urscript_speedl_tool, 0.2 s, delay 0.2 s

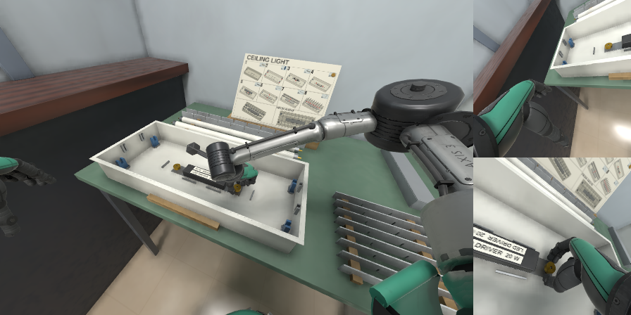R 25 412 332, 0 100 0, 55 0 83, 31, tips 15 24 124, 24 70 125, 6 71 125, -10 41 63, -22 40 58. L -393 295 181, 0 100 0, 32 0 -95, 96, tips 15 12 123, 21 -106 124, 4 -106 125, -13 -107 122, -28 -104 102. Base. Head -19 31. Camera 436, 4 65 76, 100 -6 0

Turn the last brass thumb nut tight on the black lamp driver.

speedl(in_tool([-0.002, -0.003, 0.001, 0.02, 0.01, -2.14]), a=5) # right
rq_move(171) # right
set_thumb([0.000, 0.000, 0.000]) # right
set_index([0.000, 0.000, 0.000]) # right
set_middle([0.000, 0.000, 0.000]) # right
set_ring([0.000, -0.001, 0.005]) # right
set_little([0.000, 0.000, 0.000]) # right
speedl(in_tool([0.000, 0.000, 0.000, 0.00, 0.00, 0.00]), a=5) # left
rq_move(0) # left
set_thumb([0.000, 0.000, 0.000]) # left
set_index([0.000, 0.000, 0.000]) # left
set_middle([0.000, 0.000, 0.000]) # left
set_ring([0.000, 0.000, 0.000]) # left
set_little([0.000, 0.000, 0.000]) # left
set_base([0.000, 0.000, 0.00])
set_head([0.00, 0.00])
